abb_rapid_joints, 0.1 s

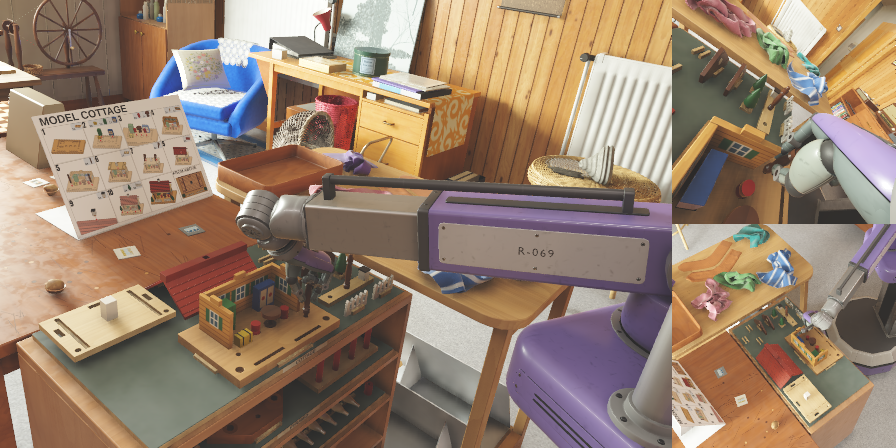R joints -41 79 162 -32 -101 122, 553 305 80, -1 -3 -100, 17 -99 3, 6, tips 15 38 121, 23 58 122, 7 59 123, -8 29 64, -17 31 56. Torso joints 653. Base. Camera -299 714 692, 80 -42 -43, -42 -90 10
MoveAbsJ [-41.4,78.9,162.1,-32.1,-100.7,121.7], vmax, fine, tool0;
g_MoveTo 5.5;
Set_thumb [15.2,37.9,121.5];
Set_index [23.2,58.1,122.0];
Set_middle [6.7,58.7,122.5];
Set_ring [-7.7,28.8,64.3];
Set_little [-16.6,30.8,56.4];
Set_torso [652.9];
Set_base [0.0,0.0,0.0];

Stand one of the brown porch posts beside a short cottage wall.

MoveAbsJ [-41.4,78.3,162.7,-32.0,-100.2,122.0], vmax, fine, tool0;
g_MoveTo 0.0;
Set_thumb [16.1,49.3,117.2];
Set_index [22.2,52.5,120.1];
Set_middle [6.2,52.5,120.0];
Set_ring [-8.0,28.7,63.4];
Set_little [-16.5,31.0,57.9];
Set_base [0.1,0.0,0.0];
